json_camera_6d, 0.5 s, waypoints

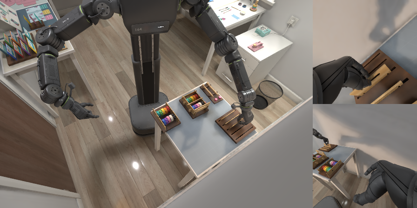R -314 34 845, 44 4 90, 53 80 -29, 39, tips 12 4 104, 12 74 105, 5 37 62, -8 34 56, -18 33 50. L 514 110 1030, -10 43 90, -54 -78 31, 0, tips 12 -30 105, 18 -42 104, 3 -43 104, -8 -34 56, -18 -33 50. Base. Camera 986, 1 -54 -84
{"right": {"position": [-0.314, 0.034, 0.845], "rotation": [0.727, -0.602, -0.332, 0.528, 0.798, -0.291], "gripper": 0.039, "thumb": [0.012, 0.004, 0.104], "index": [0.012, 0.074, 0.105], "middle": [0.005, 0.037, 0.062], "ring": [-0.008, 0.034, 0.056], "little": [-0.018, 0.033, 0.050]}, "left": {"position": [0.514, 0.110, 1.030], "rotation": [-0.836, 0.456, -0.306, -0.541, -0.781, 0.313], "gripper": 0.000, "thumb": [0.012, -0.030, 0.105], "index": [0.018, -0.042, 0.104], "middle": [0.003, -0.043, 0.104], "ring": [-0.008, -0.034, 0.056], "little": [-0.018, -0.033, 0.050]}, "base": [0.000, 0.000, 0.000]}

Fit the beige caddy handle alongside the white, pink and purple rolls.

{"right": {"position": [-0.313, 0.034, 0.845], "rotation": [0.727, -0.602, -0.331, 0.528, 0.798, -0.291], "gripper": 0.039, "thumb": [0.012, 0.004, 0.104], "index": [0.012, 0.075, 0.105], "middle": [0.005, 0.037, 0.063], "ring": [-0.008, 0.034, 0.055], "little": [-0.017, 0.033, 0.050]}, "left": {"position": [0.445, 0.093, 1.001], "rotation": [-0.840, 0.451, -0.301, -0.540, -0.748, 0.385], "gripper": 0.000, "thumb": [0.012, -0.039, 0.103], "index": [0.017, -0.037, 0.102], "middle": [0.004, -0.038, 0.101], "ring": [-0.008, -0.034, 0.056], "little": [-0.018, -0.033, 0.050]}, "base": [0.000, 0.000, 0.000]}
